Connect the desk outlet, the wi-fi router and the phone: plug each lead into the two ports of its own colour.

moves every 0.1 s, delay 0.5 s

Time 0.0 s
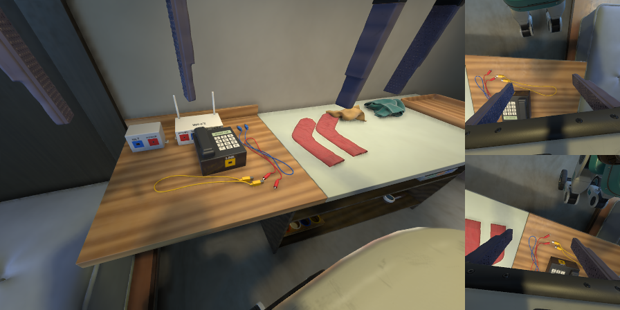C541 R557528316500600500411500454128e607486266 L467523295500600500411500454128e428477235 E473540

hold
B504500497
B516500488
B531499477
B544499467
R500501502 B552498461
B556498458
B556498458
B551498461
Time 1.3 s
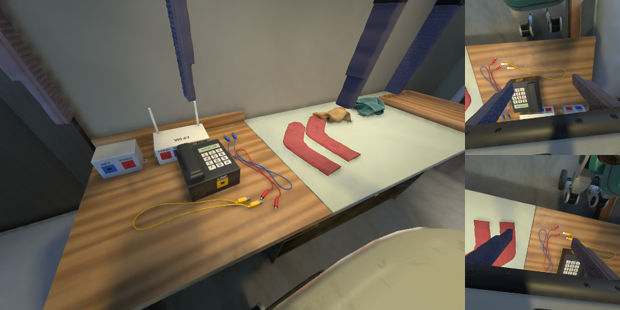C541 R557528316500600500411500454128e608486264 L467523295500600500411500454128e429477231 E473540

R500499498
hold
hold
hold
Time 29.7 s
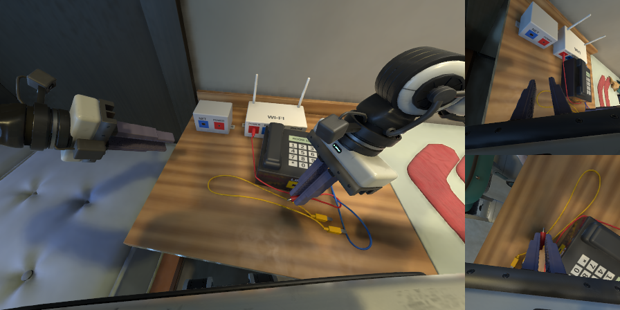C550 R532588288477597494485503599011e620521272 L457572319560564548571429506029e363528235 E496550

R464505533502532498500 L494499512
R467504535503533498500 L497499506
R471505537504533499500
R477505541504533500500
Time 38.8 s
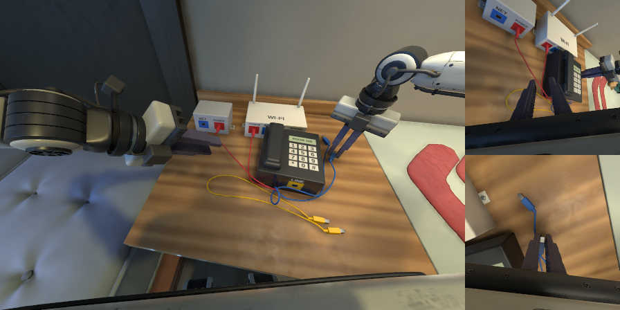C550 R580599331500600501577501436012e622520269 L487574316561564547570429505029e376516260 E496550

R464496457499491506500
R457500462499491507500
R451502470499490509500
R447503481500490510500e490486519
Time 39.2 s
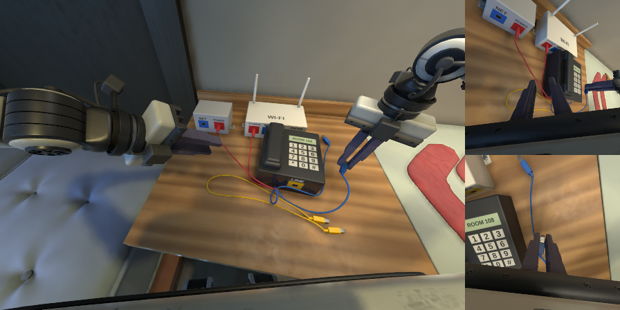C550 R574589311497600501583503444012e629521257 L487574316561564547570429505029e376516260 E496550

R443503493500491511500e484481528
R440502502500492512500e479483534
R438501507501492513500e475487536
R437501510502492514500e471491536
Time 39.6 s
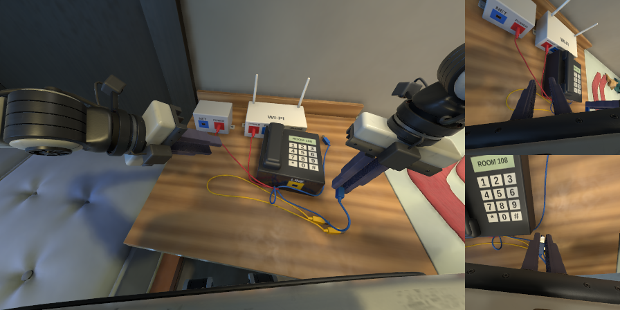C550 R559587292489599500589510456012e631522253 L487574316561564547570429505029e376516260 E496550

R438499514503492515500
R440497518504491515500
R445495525504490516500
R451493532505490517500
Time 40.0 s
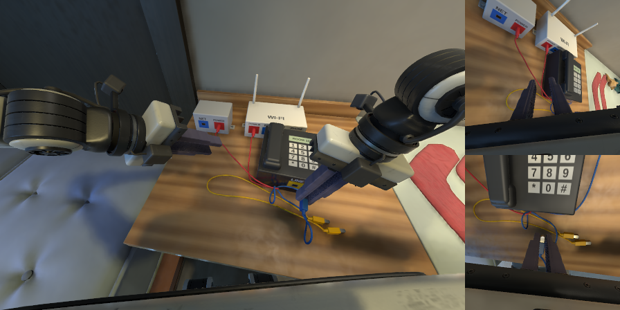C550 R535588288475597498592523469012e623515265 L487574316561564547570429505029e376516260 E496550

R463491541505491516500
R475490547505493514500
R485490549505494512500
R493491546505495510500
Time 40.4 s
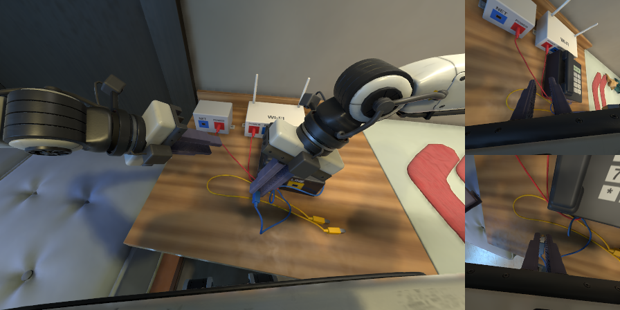C550 R509587293456590497589542482012e610513280 L487574316561564547570429505029e376516260 E496550

R497493535503497508500
R498495522502499505500
R499497510e498498501
R500499503e499495500
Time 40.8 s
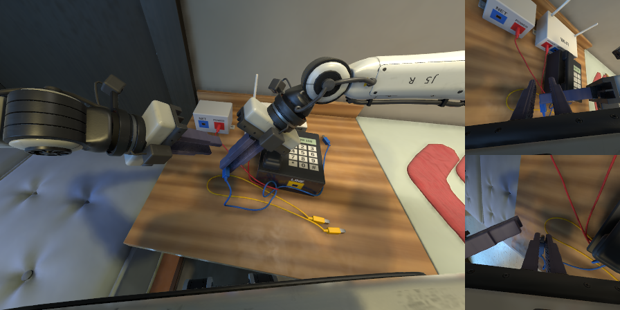C550 R492584309438578495579562497012e604521288 L487574316561564547570429505029e376516260 E496550

Re500499500
R500501500
hold
hold
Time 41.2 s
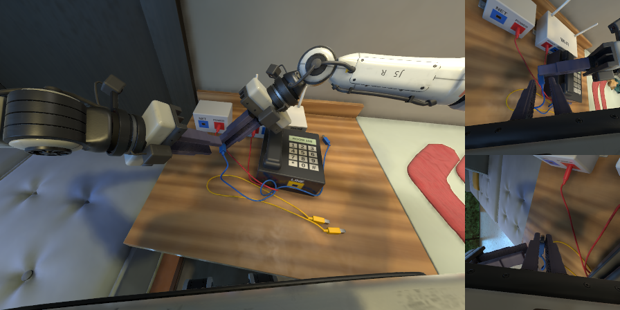C550 R490580325430571495571571505012e602529291 L487574316561564547570429505029e376516260 E496550

L503505503
L507509506500499500500
L511513509501499500500
L513515510501499500500
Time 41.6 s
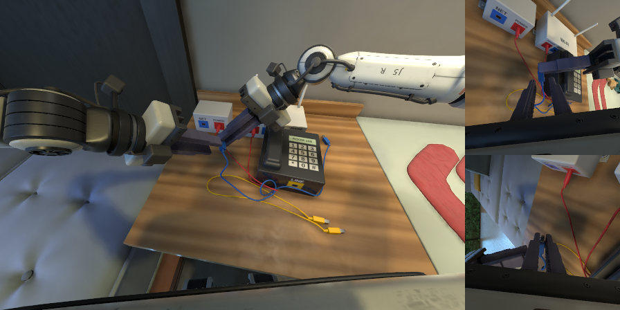C550 R490580326429571495571571505012e602528291 L487574316561564547570429505029e376516260 E496550

L510512508
L506507505500500500471
hold
L501501501
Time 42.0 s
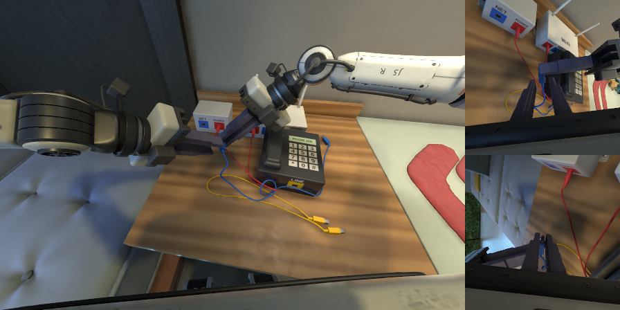C550 R490580326429571495571571505012e602528291 L488576317561564547570429506029e377517263 E496550

hold
hold
hold
R500500500500500500517
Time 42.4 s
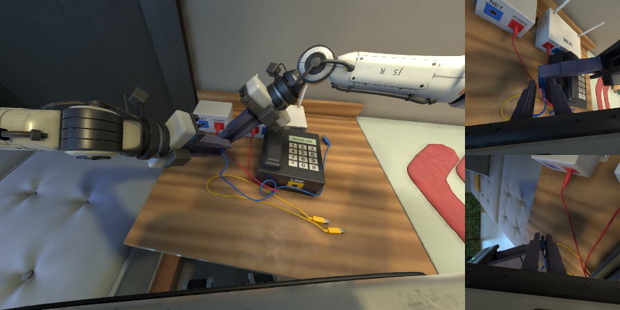C550 R490580326429571495571571505012e602528291 L492581320560564548570429506029e381520269 E496550

hold
hold
hold
R501499500
R503497501
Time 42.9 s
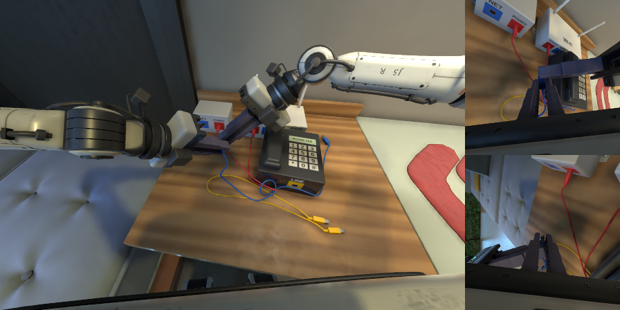C550 R490580326429571495571571505012e602528291 L493581321560564548570429506014e381521269 E496550

R507493503
R516487506500500499500 L497500502500500502500
R525483508500499498500 L492501505501501505500
R535482511501499495500 L485507514502503512500
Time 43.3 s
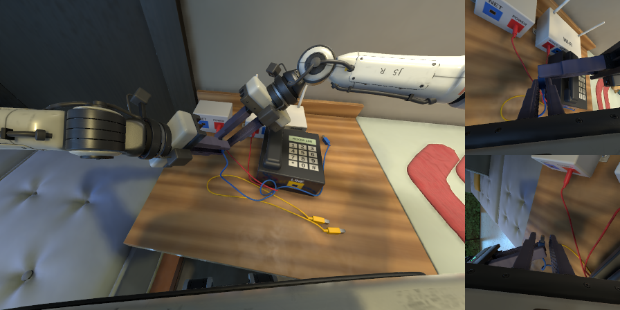C550 R490580326429571495571571505029e602528291 L493581321560564548570429506014e381521269 E496550

R544484514502499491500 L479514525502504519500
R552487517502499488500 L474520535501506525500
R557491519502498486500 L470525543501507530500
R559495520502498485500 L470525545501508531500
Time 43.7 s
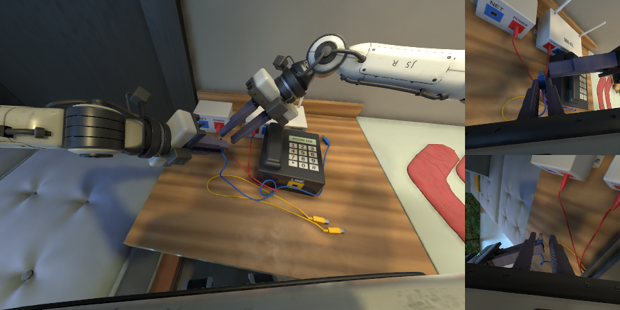C550 R495576327430571495571570505029e604527289 L492581321559565548572431505014e382520269 E496550

R560498520502498485500e501487496 L472523543500509529500e541491524
R561501520502498485500 L477519537499508524500
R560504520501498485500 L484513530500506517500
R558511519501498484500 L491508519500503510500
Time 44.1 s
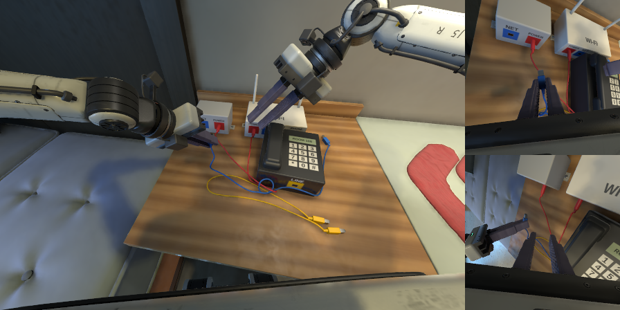C550 R516569334441581496580559508029e609523285 L482588334540579546590456497014e388511272 E496550

R556518518502498484500 L496503510
R553526518502498484500 L499500504501500501500
R550534517502498484500
R544538515502498486500e497505505
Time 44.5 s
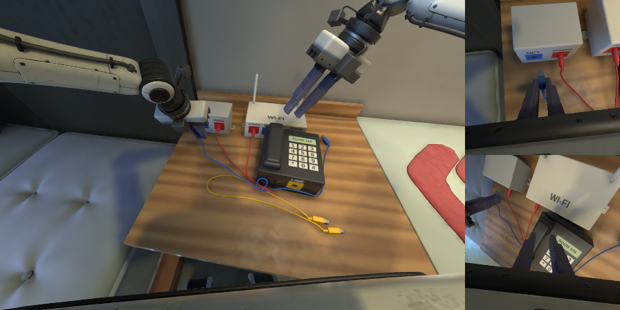C550 R543569343460592497591540512029e610518282 L471598351511590541599494486014e405508283 E496550

R538537512501498488500
R528532509501499490500
R518527506501500493500
R508518503
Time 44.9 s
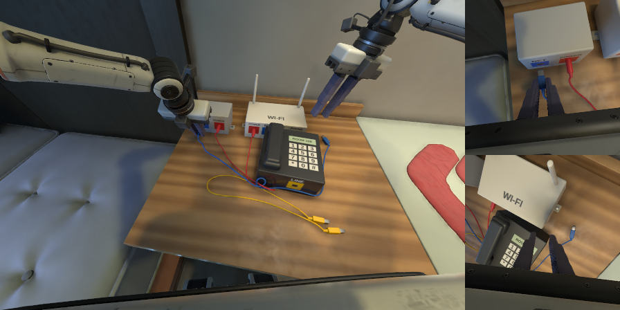C550 R567577351482598498597518516029e609518283 L469599356506591542599500484014e409509285 E496550

R502511501
R500505500
hold
hold
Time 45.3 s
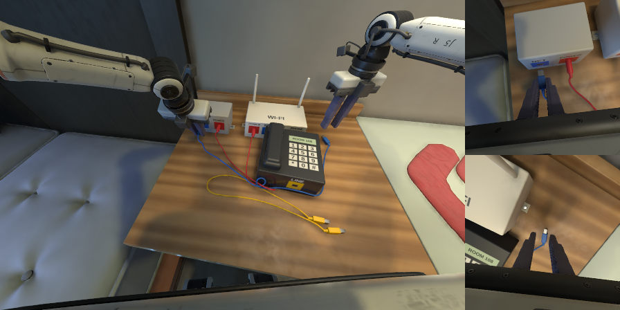C550 R582593356498600499598502518029e608522285 L469599355507591542599500484014e409509285 E496550

hold
L501500504
L501500507
L501500507500501500500
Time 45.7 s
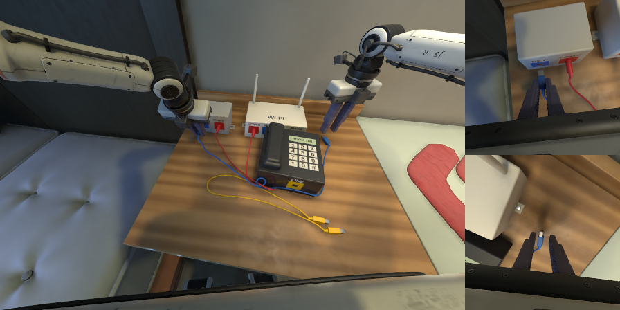C550 R583597356500600500598500518029e608524286 L469599355507591542599500484014e409509285 E496550

L501500508
L502500508
L502501508
L502500510501500500500
L502500512
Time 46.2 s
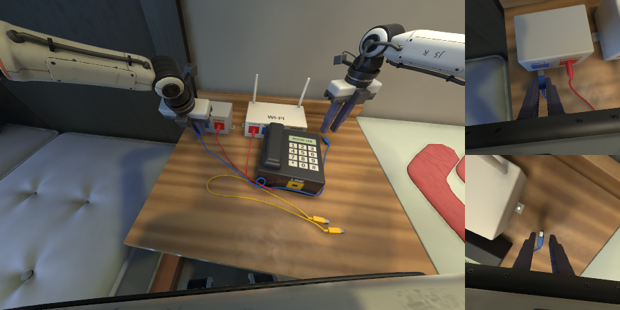C550 R583597356500600500598500518029e608524286 L469599357507591542599500484014e410510286 E496550

L502499513502500500500
L502499514503500499500e505500502
hold
L501499510
